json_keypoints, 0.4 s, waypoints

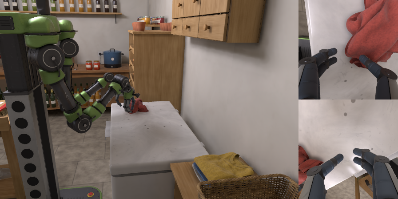R 468 117 951, 8 6 -99, -56 -82 -10, 22, tips 0 -20 145, 12 19 146, -12 19 146. L 435 335 920, 18 5 -98, 98 3 18, 51, tips 0 35 145, 12 -34 147, -12 -33 146. Base. Camera 392 -1234 1484, 14 94 -32, 99 -14 1
{"right": {"points": [457.5, 109.2, 1070.2, 479.3, 133.8, 952.9, 455.8, 99.5, 948.8], "thumb": [0.0, -19.8, 145.1], "index": [11.5, 19.5, 146.4], "middle": [-11.5, 18.8, 146.3]}, "left": {"points": [413.5, 328.4, 1037.7, 470.3, 336.0, 926.3, 400.3, 333.6, 913.3], "thumb": [0.0, 34.7, 145.3], "index": [11.5, -33.7, 146.5], "middle": [-11.5, -33.5, 146.4]}, "base": [0.0, 0.0, 0.000]}

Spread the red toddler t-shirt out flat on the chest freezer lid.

{"right": {"points": [457.0, 109.1, 1070.2, 478.9, 133.7, 952.9, 455.3, 99.4, 948.8], "index": [11.5, 19.2, 147.3], "middle": [-11.5, 18.8, 147.0]}, "left": {"points": [406.5, 338.9, 1026.6, 464.8, 346.1, 916.1, 395.3, 337.7, 901.9], "thumb": [0.0, 34.8, 145.3], "index": [11.5, -34.1, 146.5], "middle": [-11.5, -33.8, 146.5]}, "base": [0.0, 0.6, 0.000]}
